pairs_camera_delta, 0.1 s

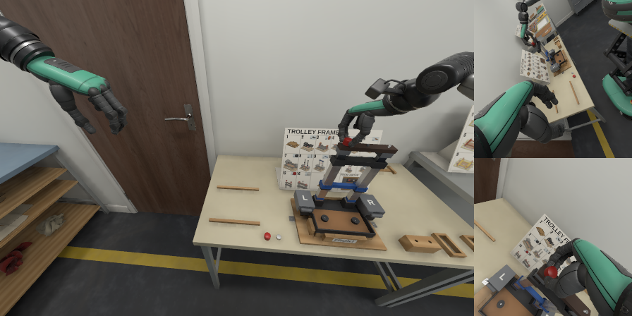R 332 -53 471, 0 79 61, -13 -61 78, 16, tips 15 32 123, 23 61 124, 6 63 125, -9 40 62, -21 40 56. L -299 -68 353, 1 78 62, -100 6 -6, 38, tips 15 -20 125, 24 -73 125, 7 -74 126, -10 -40 66, -21 -39 60. Base. Head 5 35. Camera 1374, -1 -78 -62

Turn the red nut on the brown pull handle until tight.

R: position x=-1 y=-1 z=+0 rotation rx=+0.6 ry=+23.8 rz=+18.8 grip=-14 thumb thumb_x=+1 thumb_y=+3 thumb_z=-1 index index_x=+1 index_y=-2 index_z=+0 middle middle_x=+0 middle_y=-3 middle_z=+0 ring ring_x=+0 ring_y=+0 ring_z=+0 little little_x=+0 little_y=+0 little_z=-1 | L: position x=+0 y=+0 z=+0 thumb thumb_x=+0 thumb_y=+1 thumb_z=+0 ring ring_x=+0 ring_y=+0 ring_z=-1 little little_x=+0 little_y=+0 little_z=+0 | base forward=+0 left=+0 turn_left=+0.0
